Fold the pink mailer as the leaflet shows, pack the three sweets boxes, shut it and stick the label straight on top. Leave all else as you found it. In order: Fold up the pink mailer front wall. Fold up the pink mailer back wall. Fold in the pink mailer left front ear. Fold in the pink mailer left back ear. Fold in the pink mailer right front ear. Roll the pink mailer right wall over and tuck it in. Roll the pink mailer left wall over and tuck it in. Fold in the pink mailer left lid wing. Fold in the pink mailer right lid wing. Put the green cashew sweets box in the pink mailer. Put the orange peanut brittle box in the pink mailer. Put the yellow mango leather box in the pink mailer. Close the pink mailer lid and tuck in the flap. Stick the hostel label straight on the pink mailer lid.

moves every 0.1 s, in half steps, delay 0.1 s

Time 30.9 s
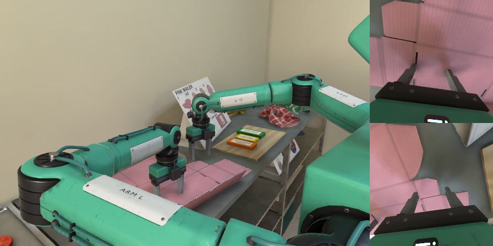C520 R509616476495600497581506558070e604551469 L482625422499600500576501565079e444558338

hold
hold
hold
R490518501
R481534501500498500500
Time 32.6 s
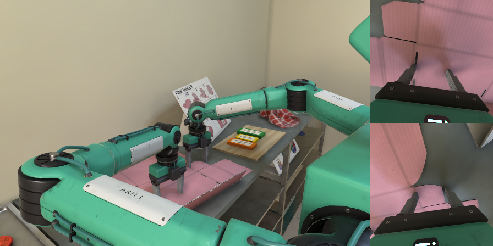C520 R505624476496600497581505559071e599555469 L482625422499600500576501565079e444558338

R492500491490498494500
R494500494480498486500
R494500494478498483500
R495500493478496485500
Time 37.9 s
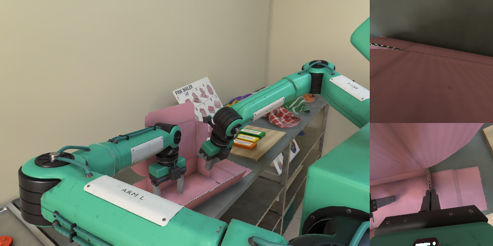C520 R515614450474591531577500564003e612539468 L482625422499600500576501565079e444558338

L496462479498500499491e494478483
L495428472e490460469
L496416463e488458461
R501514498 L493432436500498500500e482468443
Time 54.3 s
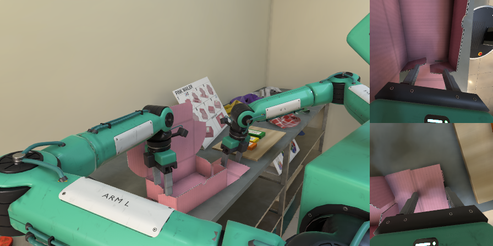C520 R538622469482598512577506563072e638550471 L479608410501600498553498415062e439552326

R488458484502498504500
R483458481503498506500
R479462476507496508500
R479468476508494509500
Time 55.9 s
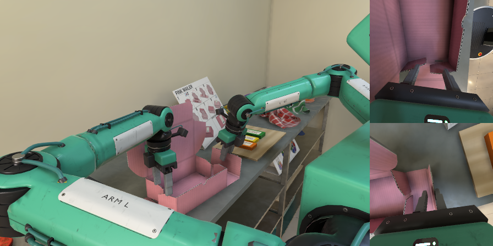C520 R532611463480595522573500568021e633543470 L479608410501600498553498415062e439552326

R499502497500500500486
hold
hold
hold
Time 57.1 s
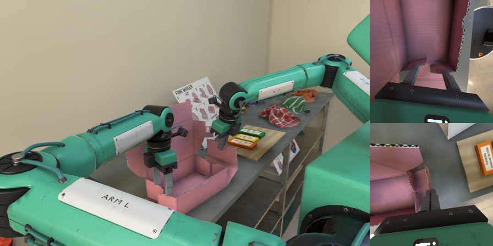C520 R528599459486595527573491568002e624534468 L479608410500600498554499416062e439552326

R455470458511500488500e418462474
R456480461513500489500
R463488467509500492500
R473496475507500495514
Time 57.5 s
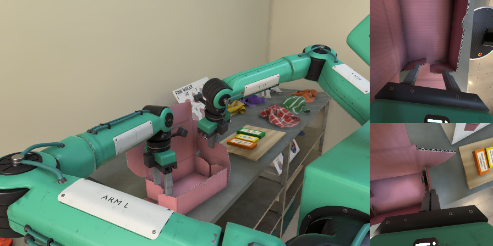C520 R519593450496593535571478567002e608526463 L479608410501600498554498416062e439552326

R485498487
hold
hold
R505496503497500501500
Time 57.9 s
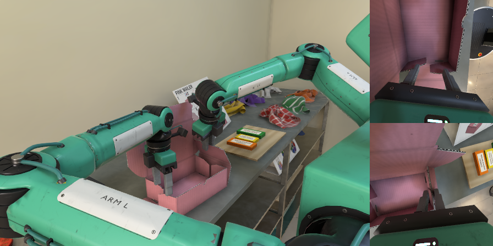C520 R515592447498592538571474566016e601525460 L479608410501600498554498416062e439552326

R520478518486502504500
R543460538475504507500
R567470560471502506500
R582494575472502505500e613536528
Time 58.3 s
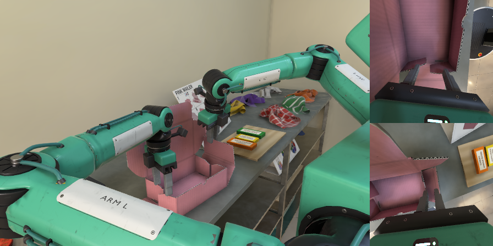C520 R521586453495596527572485567016e610526463 L479608410501600498554498416062e439552326

R583524576471502502500
R573546565475502499500
R546574540480500498500
R512584511484500500500
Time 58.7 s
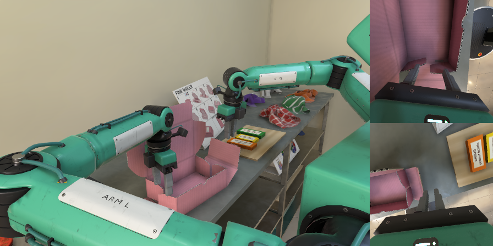C520 R536591466494599509573499568016e633536468 L479608410501600498554498416062e439552326

R478558478490500501500e477524508
R454518455495500504508e455500502
R447488448497500512500e465496501
R451482453494502522518e490502501
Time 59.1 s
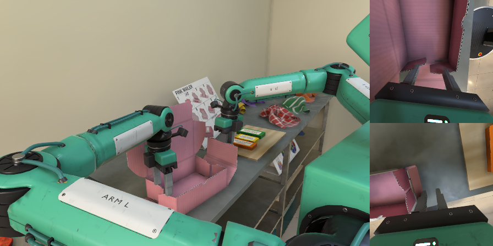C520 R532603463491600500573506568024e631542470 L479608410501600498554498416062e439552326

R456490456494502527500
R456504456494502527520
R458516460499502522500
R463520465502502517505
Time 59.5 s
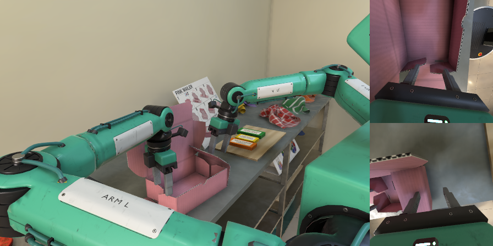C520 R523601454475597497572521567061e629543471 L479608410501600498554498416062e439552326

R468516468506502513500
R469508470508504509487
R475506476511504509500
R479510484512502507489e479490497
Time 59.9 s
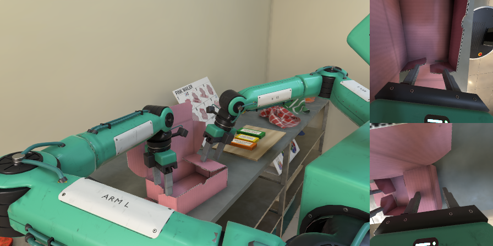C520 R516605448465594501571526566058e625545471 L479608410501600498553498416062e439552326

R488516493516502505500
R493522500521504503500
R498528503526504499500
R500530504528504495497
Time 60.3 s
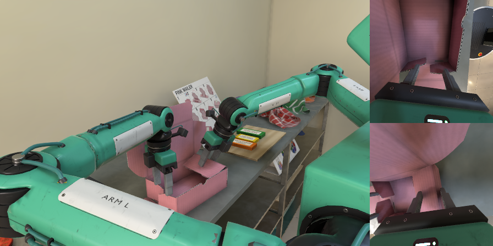C520 R513608446461591514571521567047e621543470 L479608410501600498554498416062e439552326

R499532506526502494500
R498534508524502495495
R499532509518500497500
R502530508512500495491
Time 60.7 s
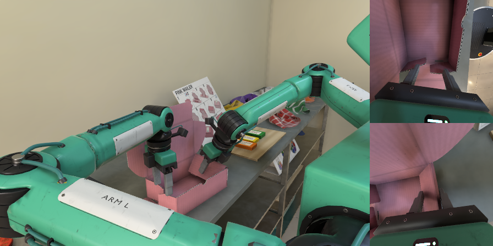C520 R513614447464588532573505568040e614542469 L479608410501600498554498416062e439552326

R507522508506500497500
R508514507503500499487
R508504507
R506500506500500500490
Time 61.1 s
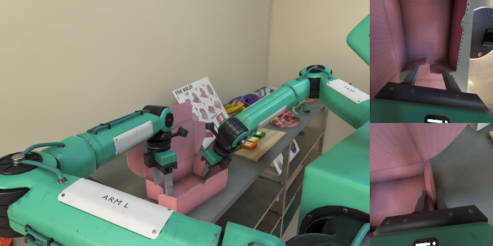C520 R514619449465586537573500569022e612543469 L479608410501600498553498416062e439552326

R504500505500502500490
R502500504500502500491
R502506501
R502514501
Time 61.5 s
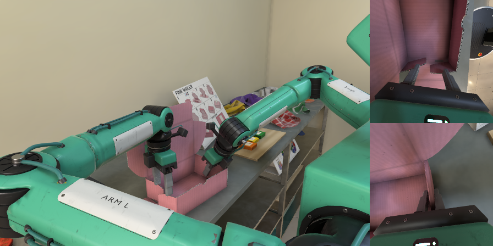C520 R515619450465586536573501568016e613544470 L479608410501600498553498416062e439552326

R500522500501500498500
R498530499501500498495e486512501
R498534499e490510501
R498540499
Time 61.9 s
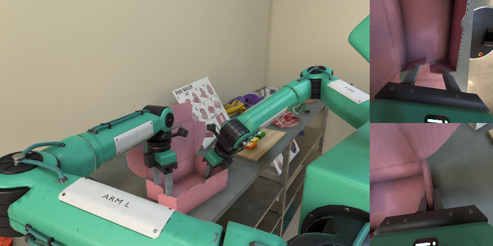C520 R515621450465586537573500568011e613544470 L479608410501600498553498416062e439552326

R498544499
R498546499
R497544501502500501505
hold
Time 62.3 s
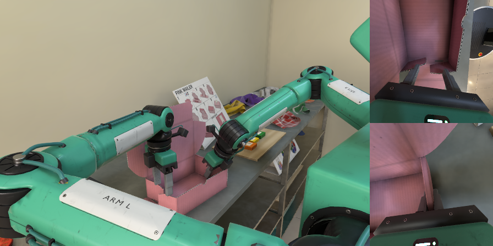C520 R515622450466587535573501568011e613544470 L479608410501600498554498416062e439552327

R496542500505500503504
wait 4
R495526501
R495512501
R495500501
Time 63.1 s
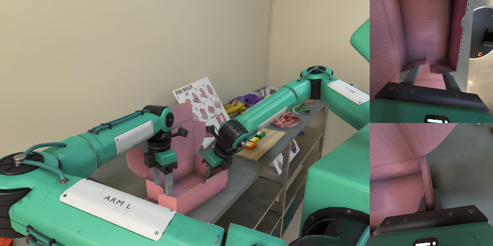C520 R515622450467588534573500568011e612544470 L479608410501600498554498416062e439552327

R495492501
R495492501
R497494498505500503490
R498496496503502502495
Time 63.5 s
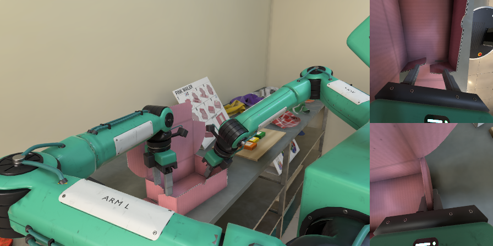C520 R515621450466587535573500569010e613544470 L479608410501600498554498416062e439552326

R498496496503502502495
R497498498503500502495
R497498498502500504506
hold
R497498498
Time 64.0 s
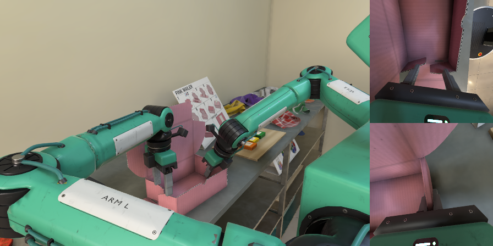C520 R515621450466587535573500569009e613544470 L479608410501600498553498416062e439552326

R497506498
R497514498
R497524498503502502500
R497532498
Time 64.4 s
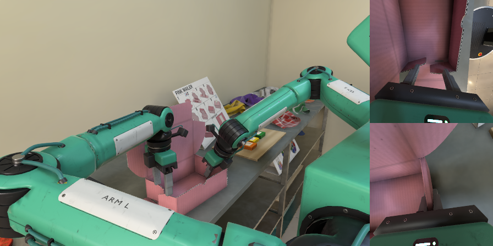C520 R515621450466587535573501569009e613544470 L479608410501600498554498416062e439552326

R498540496
R498544499
R498544499
hold
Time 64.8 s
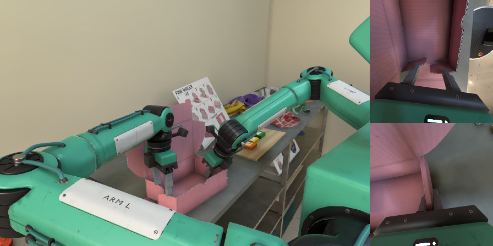C520 R515622450467588534573501568010e613545470 L479608410501600498554498416062e439552326

hold
hold
hold
R496526500 L504502489501492498500
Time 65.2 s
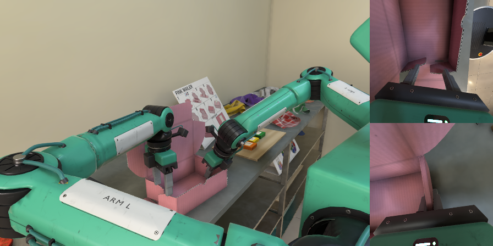C520 R515623450468588534573501568010e613545470 L479608410501600498554498416062e439552327

R496514500509500505490 L505480480500480500500
R497512501 L491472467503458502500
L477476457503440502500e486482448
L466488451502432501500e486486444
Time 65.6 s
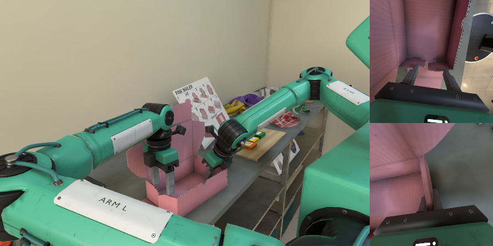C520 R515622450467588534572500569010e613545470 L479605407501600499566499425064e438551322

L465494452500430500500e488490445
L464504458500428500500
L463512465501428498503
L461522471499430497500
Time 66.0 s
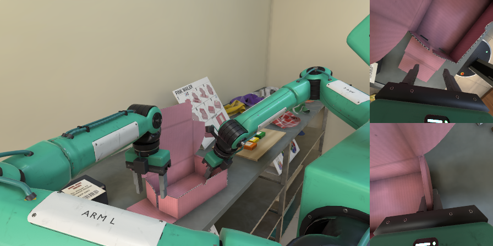C520 R515622450467588534572500569009e613545470 L472603398500600500593500462064e435548310

L459528474500430496500
L459532479500430496500e493516464
R497512501506504506500 L458536481500430496503e496512467
L457536482502430497500e496516470
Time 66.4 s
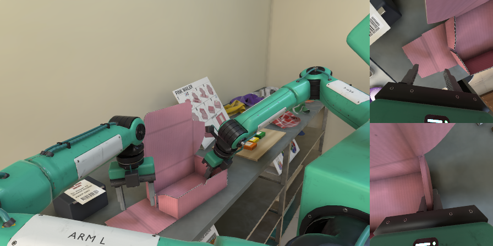C520 R515622450467588534572500569009e613545470 L462609391503600502598497522067e433552301

L459532483502434497500e496518470
L475518490501458498500e498508483
L493508496
hold
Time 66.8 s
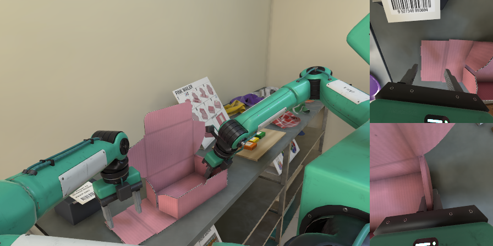C520 R515622450467588534572500569009e613545470 L454615388504600504578494562070e433554294

hold
L503520499500500500500
L503540499
L503540499
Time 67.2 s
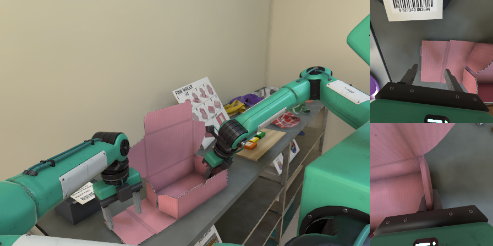C520 R515622450467588534572500569009e613545470 L454617388504600504578495562070e433555295

L503528502
L505518503
L505510503500498500500
L507504504
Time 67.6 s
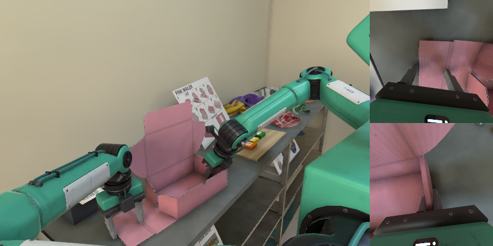C520 R515622450467588534572500569009e613545470 L455624388504600504578495562070e432558296

L508500507502500501500
L508498507509500508500
L506498506517500514500
L507496504521500516500
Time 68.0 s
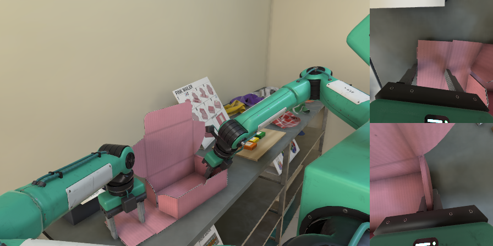C520 R515622450467588534572500569009e613545470 L456625389501600506577496563072e432558296

L507496504521496516500e500494479
L503496506515484506500
L502494508509472496500
L502486508503480495500
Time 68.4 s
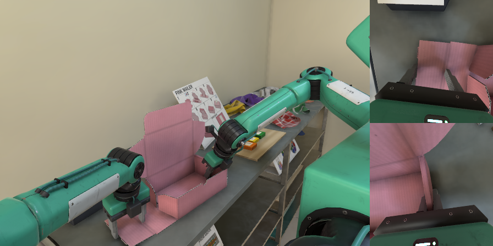C520 R515622450467588534572500569009e613545470 L456624389489598518576496565072e433557292

L506476506
L512466507503500499500
L515460511504500500500
L520460514507502504500
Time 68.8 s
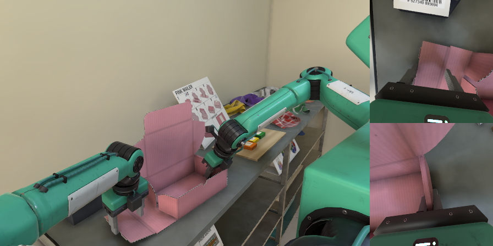C520 R515622450467588534572500569009e613545470 L455621390489598518568494573072e433556292

L522462517508504507500
L523470516509506508500
L522476515509506508482
L522486515
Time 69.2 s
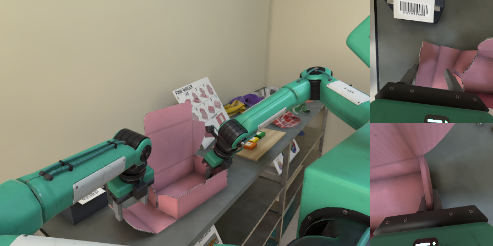C520 R515622450467588534572500569009e613545470 L459612393484596524570494571071e433553294

L519496515502500501461e502490524
L513512510495502504500
L503516502490504506500
L501512498
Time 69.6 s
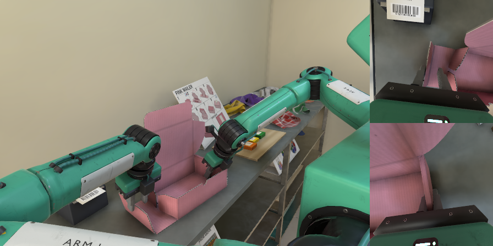C520 R515622450467588534572501569009e613545470 L462611396481595525572496570033e433551298

L501504498497500501500
L501502498499500502481
hold
hold
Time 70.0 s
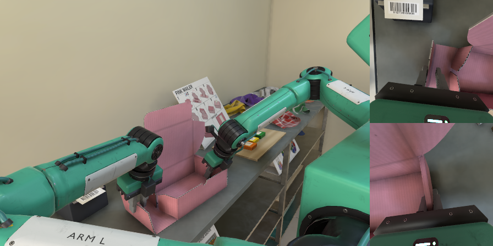C520 R515622450467588534572500569009e613545470 L462612396479596521572500569014e434551300

hold
L502498501501500498486
hold
hold
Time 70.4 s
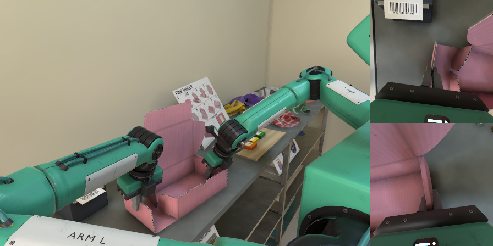C520 R515622450467588534572500569009e613545470 L462612396479596521572500569005e434551300

hold
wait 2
L502490501
L502478501
L506464506498502503500
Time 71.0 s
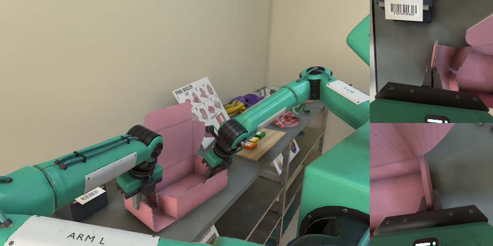C520 R515622450467588534572500569009e613545470 L462611396480596521572500569002e434550300

L513456510494500506500
L521450519491500508500
L529448526490502510500e517456558
L536452534490502510500
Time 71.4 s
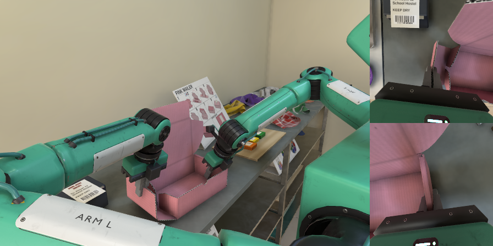C520 R515622450467588534572501569009e613545470 L464603398476595518572505569003e435545305

L541460537489500512500
L543470538488500514500
L540480539489502515500
L533488531491502511500
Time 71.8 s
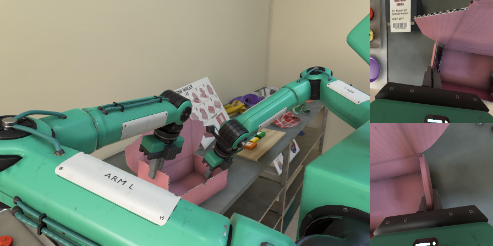C520 R515622450466588534573501569009e613545470 L474594407466594507571520568003e441537322

L525494524494502506514
L514496512
L505498503
L501500498502500501500
